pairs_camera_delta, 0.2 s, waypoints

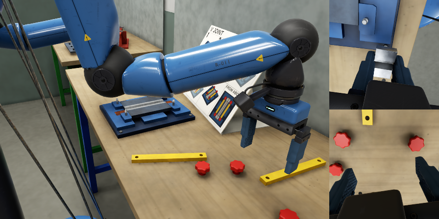R 210 88 540, -1 89 45, 59 37 -72, 94. L -222 -79 952, -1 89 46, -92 17 -35, 30. Base. Camera 1303, 1 -89 -45

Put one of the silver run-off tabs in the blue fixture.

R: position x=+1 y=+0 z=+0 | L: position x=+27 y=+25 z=-43 rotation rx=-0.5 ry=-1.9 rz=-0.8 grip=-30
